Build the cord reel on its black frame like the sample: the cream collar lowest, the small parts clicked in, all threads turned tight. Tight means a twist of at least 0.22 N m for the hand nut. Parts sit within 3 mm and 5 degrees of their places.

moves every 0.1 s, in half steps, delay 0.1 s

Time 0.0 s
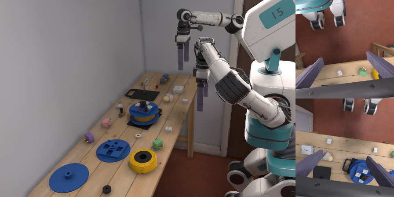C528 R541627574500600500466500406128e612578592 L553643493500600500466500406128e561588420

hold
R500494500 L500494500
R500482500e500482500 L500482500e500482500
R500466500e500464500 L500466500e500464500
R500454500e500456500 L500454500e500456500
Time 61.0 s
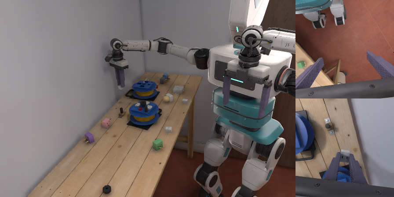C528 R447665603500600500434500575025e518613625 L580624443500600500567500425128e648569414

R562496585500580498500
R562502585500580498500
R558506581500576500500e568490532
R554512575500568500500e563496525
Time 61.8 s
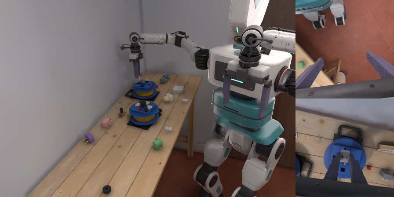C528 R471667635500600500530500595025e545608639 L580623443500600500566500425128e648569414

R500530502
R500514500
hold
hold
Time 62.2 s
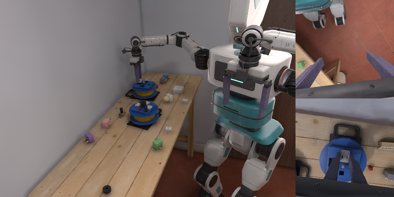C528 R471673636500600500535500594025e546608640 L580623443500600500566500425128e648569414

hold
R500506498500498500500
R500512496500496500500
R500516496
R500518498
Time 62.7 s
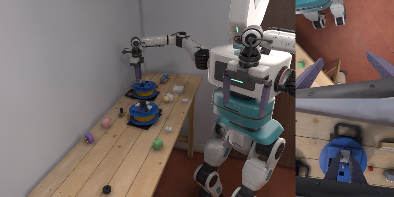C528 R472674636500600500533500594025e547608640 L580623443500600500566500425128e648569414

R500518500
R500522500
R498514500
R500502500
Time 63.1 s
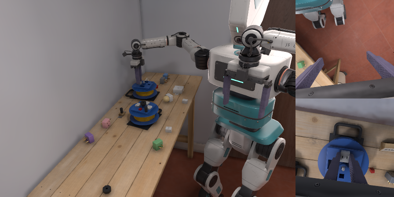C528 R472678636500600500533500594025e547609640 L580623443500600500566500425128e648569414

hold
hold
R500510500
R500520500e498508500
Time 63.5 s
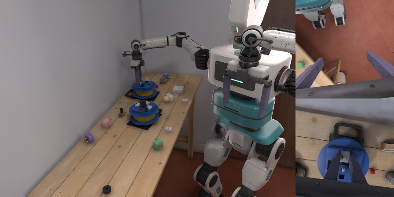C528 R472679636500600500533500594025e547609640 L580623443500600500567500425128e648569414

R500528500e496510500
R500536500e496506500
R500536500e498504500
R500534500e504508502
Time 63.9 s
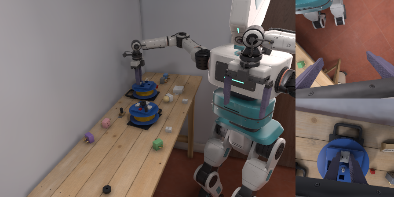C528 R471679636499600500533500594025e546609640 L580623442499600500566500425128e648569414

R500522500
R500510500
R500500500
R500490500
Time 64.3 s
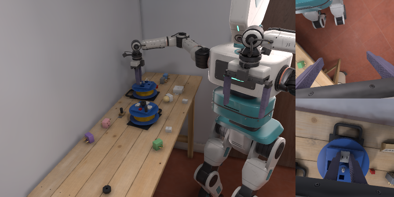C528 R471679636500600500533500594025e546610640 L580624443500600500566500425128e648568413

hold
R500494500
hold
hold
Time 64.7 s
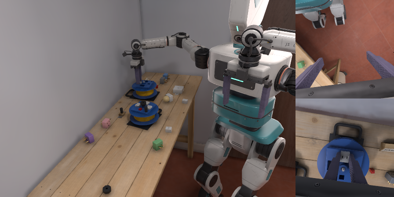C528 R472678636500600500533500594025e547609640 L580623443500600500567500425128e648568414

R500504500
R500508500500500500510
hold
hold
hold
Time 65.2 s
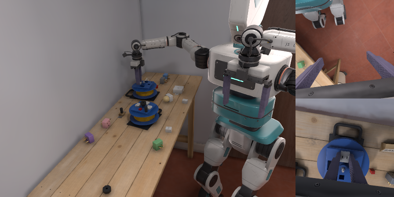C528 R471679636500600500533500594025e547609640 L580623443500600500566500425128e648568414

hold
hold
R500498500
R500476498
R502454496500498500500
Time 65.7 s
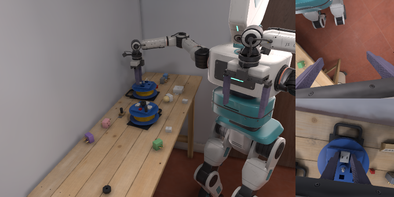C528 R471679636500600500533500594035e547609640 L580623443500600500566500425128e648568414

R507446478500492500500
R510450454500482500500
R514462429500470500500e498502500
R519476409500464498503e496508500
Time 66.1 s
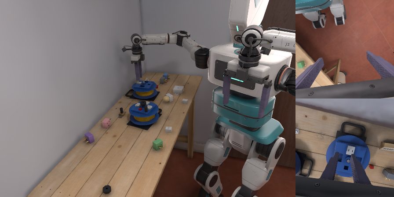C528 R473667629499600500523500597035e547607640 L580623443500600500567500425128e648568414

R521488401500460500500
R521496399500458500504
R523498399498458498500
R525500399498458498500
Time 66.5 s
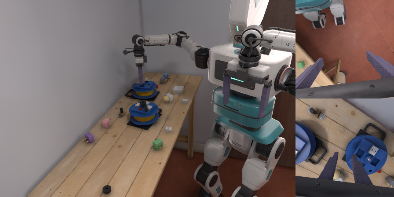C528 R478664607499600501492499600039e545608640 L580623443500600500567500425128e648568414

R527502399498458500500e468510490
R529502399498460500503e461512486
R531500401498460498500e453510482
R535500404500458498500
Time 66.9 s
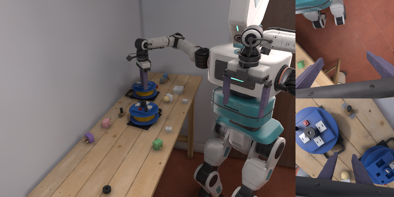C528 R483664587499600500465499594042e538609637 L580623443500600500566500425128e648568414

R537500404498458500500
R541500406498458498500
R545500406500460498500
R547502408500460500504
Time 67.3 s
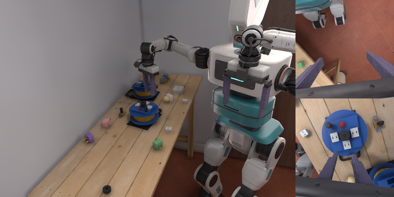C528 R493664563500600501433499575042e525611631 L580623443500600500566500425128e648568414

R549502408498458500500
R551502410498458498505
R551508412498460498500
R550518414498460498500
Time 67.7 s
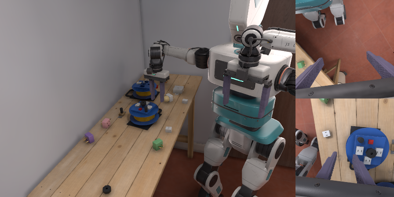C528 R504665543500600501413499550047e509614618 L580623443500600500566500425128e648568414

R546530422498464500500e448514421
R539540434500470500500
R528544453500478500500
R520546469498486498500
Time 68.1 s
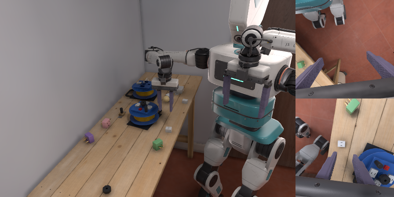C528 R512671528499600501404499528047e497618600 L580623443500600500567500425128e648568414

R511548481498492500500
R507550486498494500500
R504548492
R502542498
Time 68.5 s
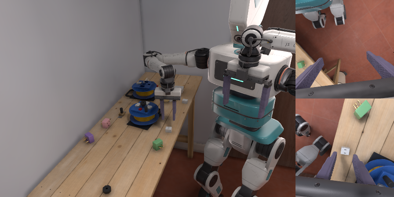C528 R516682523500600500402500520047e495623594 L580623443500600500566500425128e648568414

R500524500
hold
hold
hold
R498522502
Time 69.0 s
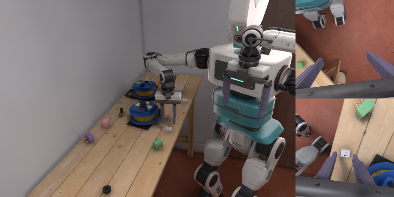C528 R516687522500600500402500519047e496625595 L580623443500600500566500425128e648568414

R496544504
R498548504
R500540504
R500522502
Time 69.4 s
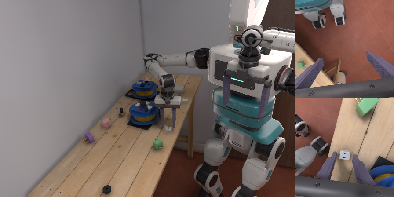C528 R515694523500600500402500520047e496627596 L580623443500600500566500425128e648568414

hold
hold
R500500500500500500460
R500500500500498500460
R500500500500498500460
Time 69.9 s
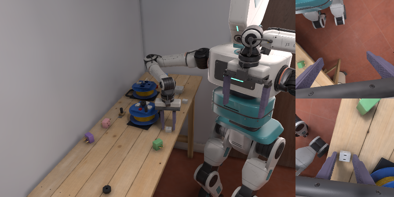C528 R515698523500600500402500519047e497628596 L580623443500600500567500425128e648568414

R500500500500500500500
R500500500500502500469
hold
R500496498
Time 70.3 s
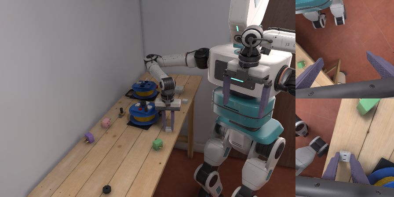C528 R515698523500600500402500519031e497628596 L580623443500600500567500425128e648568414

R500472498
R500442500
R498416504
R496402508e496462500
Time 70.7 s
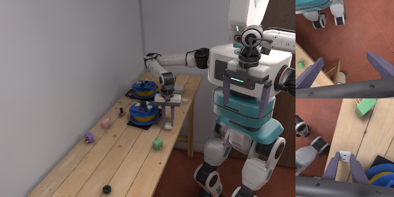C528 R515689523500600500402500519031e496626596 L580623443500600500567500425128e648568414

R487402521e503458516
R474410539
R461428560502502500500
R450450576502504500500
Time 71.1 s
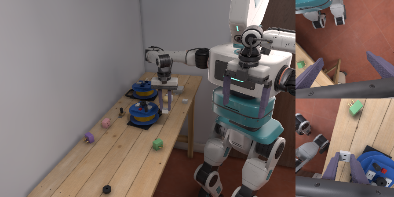C528 R511668530500600499402500520031e498618601 L580623443500600500566500425128e648568414

R444474585
R441490589500502500500
R443496591500504500500
R445498593
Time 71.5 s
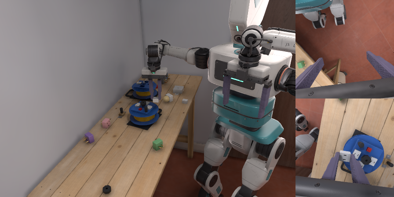C528 R499663549500600499402501522031e510614619 L580623443500600500566500425128e648568414

R449500596502502502500
R455502598502504502500
R461500600e562492537
R465500602502504500500e556500531
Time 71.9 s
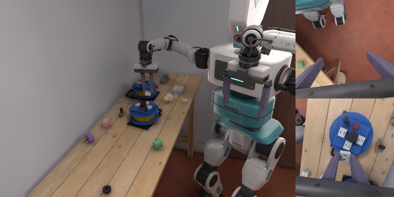C528 R489663567500600499403500524031e526610631 L580623443500600500567500425128e648568414

R471500603
R477500605502502500500
R485500605502504502500
R491500606
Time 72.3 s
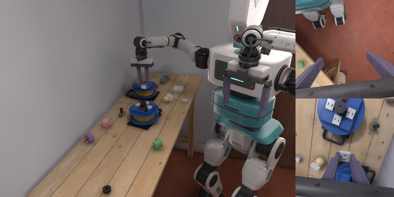C528 R482663594500600499404501527031e539609638 L580623443500600500567500425128e648568413

R496500608502502500500e549502515
R500500608502504500500e542502510
R505502606e538500508
R507504604502502500500e532498506
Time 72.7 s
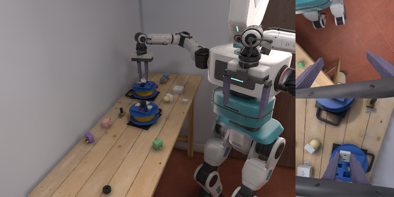C528 R482663618500600500404500530031e551609641 L580623443500600500567500425128e648568414

R505508596500504500500e526498503
R502514582e518502503
R501522562
R502528540
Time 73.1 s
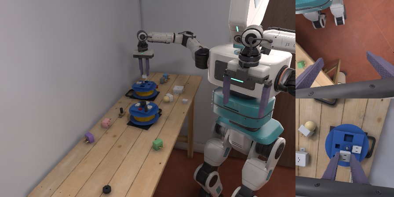C528 R483665638500600499405500531031e556609642 L579623443500600500566500425128e648568414

R501534520
R500536506502502500500
R500524500
hold
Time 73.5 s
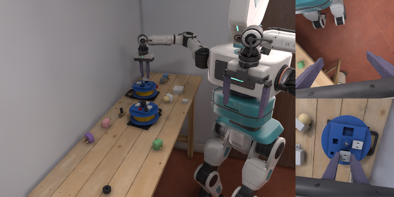C528 R483673642500600500405500532031e558610642 L580623443500600500566500425128e648568413

hold
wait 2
R500506500
R500512500
R500516500
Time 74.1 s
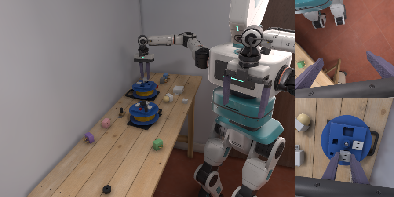C528 R483673642500600500405500532031e558610642 L580623443500600500567500425128e648568413

R500518500
R500518500
R500516500e500510500
R500510500
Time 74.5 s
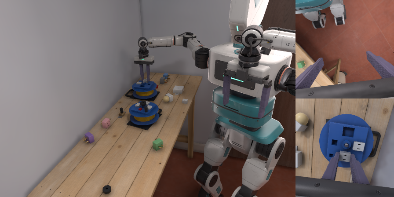C528 R483677642500600500405500532031e558611642 L580623443500600500566500425128e648568414

hold
hold
hold
R498510500
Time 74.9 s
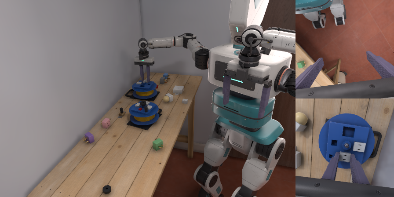C528 R483678642500600500405500532031e558612642 L580623443500600500566500425128e648569414

R500518500
R500528498
R500534500
R498534500
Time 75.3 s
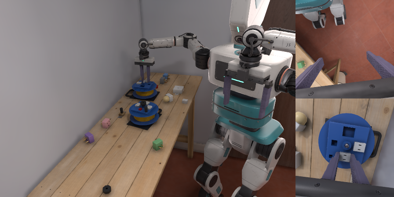C528 R483679642499600500405499532031e558612642 L580623443500600500566500425128e648568414

R498532498
R498522498
R498510498
R500498498
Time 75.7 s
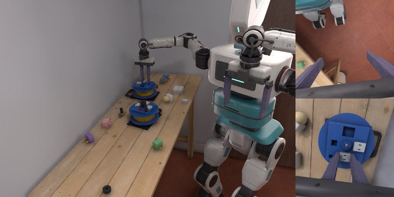C528 R483679642499600500405499532031e558612642 L580624443500600500566500425128e648569414

R500490498
R500488498
hold
hold
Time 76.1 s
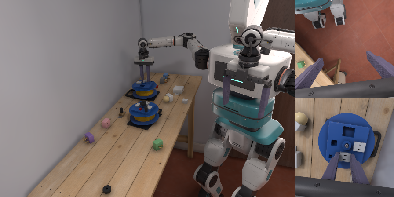C528 R483678642500600500405500532031e558611642 L580623443500600500567500425128e648569414

hold
R500504500
R500510500500500502510
hold
R500500500498500500500
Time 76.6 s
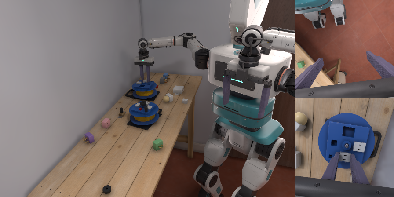C528 R483679642500600501405500532031e558611642 L580623443500600500566500425128e648569414

hold
hold
hold
R500496500e500504500
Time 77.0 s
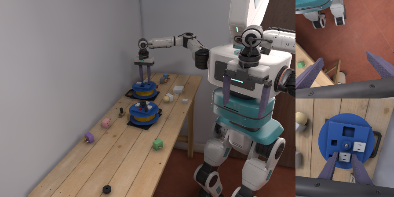C528 R483679642500600500405500532041e558611642 L580623443500600500566500425128e648569414

R502472502500504500500e504500500
R508448506500514500500e506490500
R519440519500538500497e516484501
R529448529500562500500e524484501
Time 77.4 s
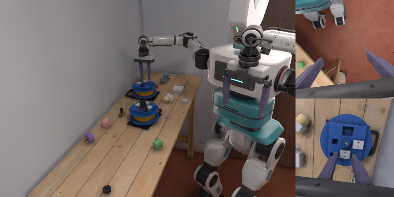C528 R483673642500600500407500537041e559611642 L579623443500600500566500425128e648568414

R536466536500574498500e528492501
R538484538500578498500e528498501
R536496540500580500497
R536504540500580500495
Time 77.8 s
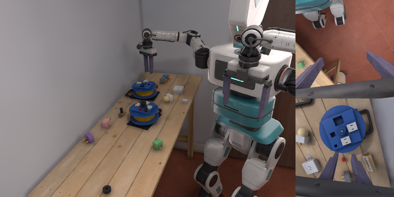C528 R491665650500600500439500579038e565609643 L580623443500600500567500425128e648568413

R538520538500578500500
R536536536500574500500e532512500
R527548527500558500500e526518499
R517556519502540500500e514522501
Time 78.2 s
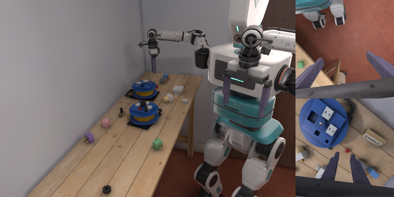C528 R499669658500600499494501600033e572609643 L580623443500600500566500425128e648568413

R509558510502524500500
R506556506500512500500
R504552502
R502544500500502500500
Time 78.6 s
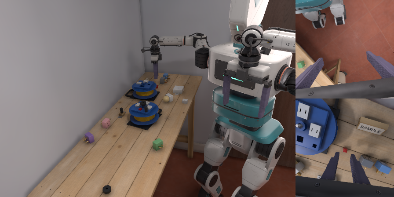C528 R502681661500600500516500599033e575614643 L580623443500600500566500425128e648568413

R500524500
hold
R500500500
hold
R500504500500498500500
